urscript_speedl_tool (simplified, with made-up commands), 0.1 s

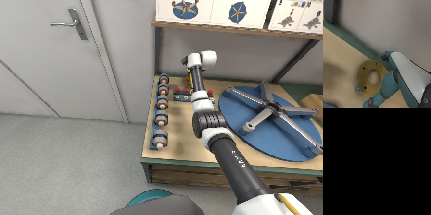R 215 439 622, 0 100 3, 5 -3 100, 96, tips 16 -24 116, 21 118 117, 4 118 118, -12 119 114, -28 116 94. Base. Head -13 35. Camera 485, 4 76 65, 100 -5 0

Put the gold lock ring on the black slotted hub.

speedl(in_tool([0.000, 0.000, 0.000, 0.00, 0.00, 0.00]), a=5)
rq_move(0)
set_thumb([0.000, 0.000, 0.000])
set_index([0.000, 0.000, 0.000])
set_middle([0.000, 0.000, 0.000])
set_ring([0.000, 0.000, 0.000])
set_little([0.000, 0.000, 0.000])
set_base([0.000, 0.000, 0.00])
set_head([0.00, 0.00])
